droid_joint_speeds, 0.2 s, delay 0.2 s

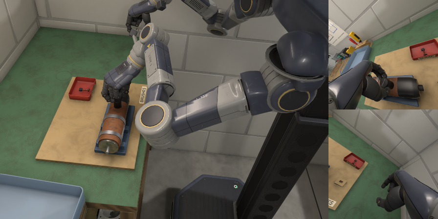R joints 65 50 -61 115 38 -91 25, 484 -288 1054, 6 0 -100, 100 -6 6, 17, tips 15 25 124, 15 70 126, 7 44 74, -10 40 66, -21 39 59. L joints 7 66 -80 89 28 -107 98, 504 10 990, 0 0 -100, -87 -49 0, 26, tips 15 -26 125, 23 -67 125, 6 -67 126, -10 -40 66, -22 -39 59. Torso joints 646. Base. Camera 338 762 1685, 1 -72 -70, -99 -8 8

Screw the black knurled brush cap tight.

[0.00, -0.01, -0.01, -0.01, 0.00, 0.01, -0.01, 0.83, 0.000, 0.000, 0.000, 0.000, 0.000, 0.000, 0.000, 0.000, 0.000, 0.000, 0.000, 0.000, 0.000, 0.000, 0.000, 0.80, 0.07, -0.27, 0.47, 0.36, 1.37, -1.73, 0.93, 0.004, -0.054, -0.022, -0.002, 0.027, -0.007, -0.003, 0.025, -0.012, 0.000, 0.000, -0.005, 0.000, -0.002, -0.007, 0.002, 0.000, 0.000, 0.00]
